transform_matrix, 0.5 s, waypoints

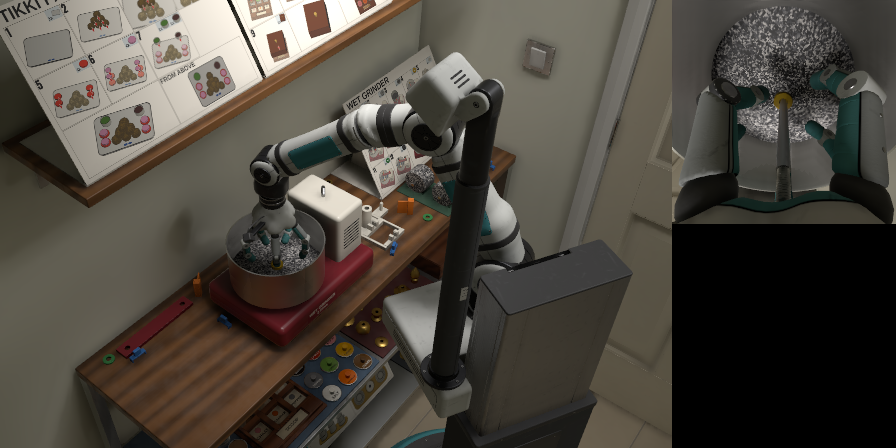R 428 371 1021, 0 0 -100, 96 -27 0, 60, tips 0 -41 146, 56 -18 147, 22 30 144, -22 30 144, -60 -19 148. Base. Camera -821 722 2286, 68 -28 -68, -37 -93 0
matrix: 0.273 0.962 0.002 0.428 0.962 -0.273 0.002 0.371 0.002 0.001 -1.000 1.021; gripper: 0.060; thumb: 0.000 -0.041 0.146; index: 0.056 -0.018 0.147; middle: 0.022 0.030 0.144; ring: -0.022 0.030 0.144; little: -0.060 -0.019 0.148
base: 0.000 0.000 0.000

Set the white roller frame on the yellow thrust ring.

matrix: 0.273 0.962 0.002 0.428 0.962 -0.273 0.002 0.371 0.002 0.001 -1.000 1.116; gripper: 0.065; thumb: 0.000 -0.041 0.147; index: 0.056 -0.018 0.146; middle: 0.024 0.033 0.147; ring: -0.024 0.033 0.146; little: -0.057 -0.019 0.147
